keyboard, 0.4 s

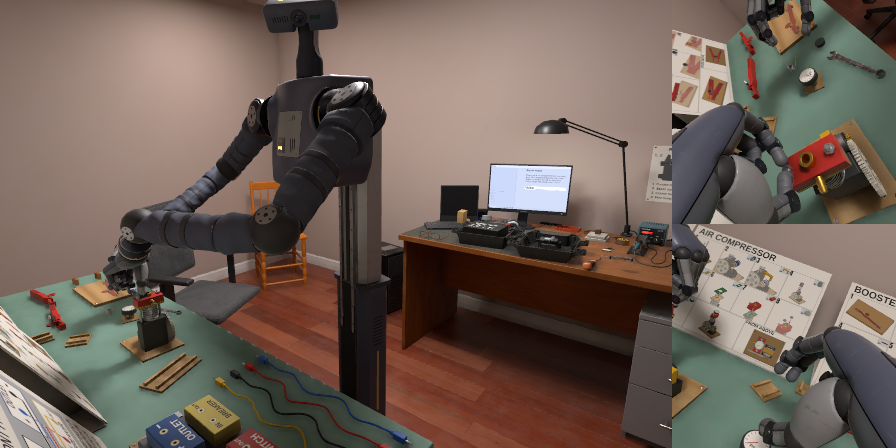R -593 400 1117, 5 81 -58, -52 -47 -71, 46, tips 15 16 124, 24 77 126, 7 77 126, -10 40 66, -21 39 60. L -480 393 918, 1 100 0, 77 0 -64, 0, tips 17 -35 106, 19 -55 108, 7 -45 63, -10 -43 56, -22 -41 51. Base. Camera 1383, 0 23 97, 100 2 0

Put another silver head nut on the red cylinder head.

L> d1 f1 w2 e43 x1
